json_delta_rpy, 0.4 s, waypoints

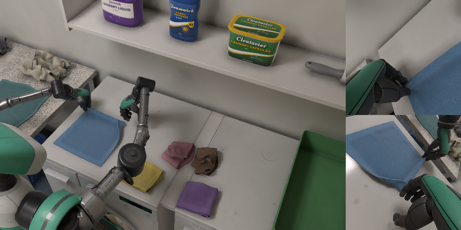R 654 -107 933, 8 -18 -98, -15 97 -19, 37, tips 15 21 124, 21 73 125, 4 73 125, -12 74 121, -27 76 109. L 654 157 879, 0 -1 -100, -100 10 0, 0, tips 16 -43 125, 22 -56 127, 3 -45 124, -13 -47 121, -27 -49 110. Base. Camera -224 -719 2066, 62 30 -72, 44 -90 0

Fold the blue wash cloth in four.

{"right": {"position": {"x": -16.2, "y": 2.6, "z": 14.0}, "rotation": {"roll": 3.6, "pitch": 1.6, "yaw": -11.1}, "thumb": {"thumb_x": 0.4, "thumb_y": 0.0, "thumb_z": -0.2}, "index": {"index_x": 0.2, "index_y": -0.3, "index_z": 0.0}, "middle": {"middle_x": 0.0, "middle_y": -0.2, "middle_z": 0.0}, "ring": {"ring_x": -0.4, "ring_y": -0.6, "ring_z": 0.4}}, "left": {"position": {"x": -0.1, "y": 0.0, "z": 0.2}, "thumb": {"thumb_x": 4.5, "thumb_y": -40.4, "thumb_z": -23.0}, "index": {"index_x": -3.5, "index_y": 27.7, "index_z": -12.9}, "middle": {"middle_x": 2.8, "middle_y": 9.0, "middle_z": -4.7}, "little": {"little_x": 0.0, "little_y": 0.1, "little_z": 0.0}}, "base": {"forward": 0.0, "left": -0.2, "turn_left": 0.0}}
